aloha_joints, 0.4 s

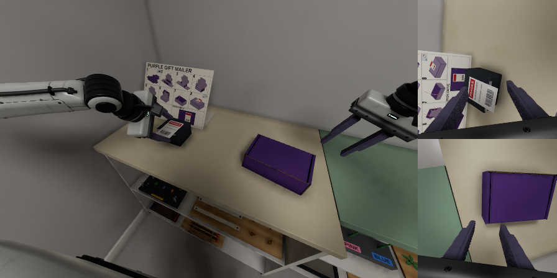R joints 110 53 -102 86 104 -79 -120, 557 -284 1021, 20 18 -96, 43 87 25, 52. L joints 119 70 -117 124 68 -60 -20, 521 284 1004, 61 -7 -79, -79 -16 -60, 83. Torso joints 355. Base. Head 15 42. Camera 151 21 1331, 72 19 -67, 26 -97 0
[2.073, 1.216, -2.039, 2.171, 1.179, -1.049, -0.356, 0.65, 1.913, 0.920, -1.784, 1.509, 1.812, -1.373, -2.096, 0.41, 0.355, 0.000, 0.000, 0.000, 0.261, 0.732]

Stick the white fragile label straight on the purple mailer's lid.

[2.069, 1.536, -2.069, 2.271, 1.047, -0.901, -0.800, 0.65, 1.904, 0.929, -1.776, 1.486, 1.808, -1.373, -2.169, 0.41, 0.355, 0.000, 0.000, 0.000, 0.260, 0.732]
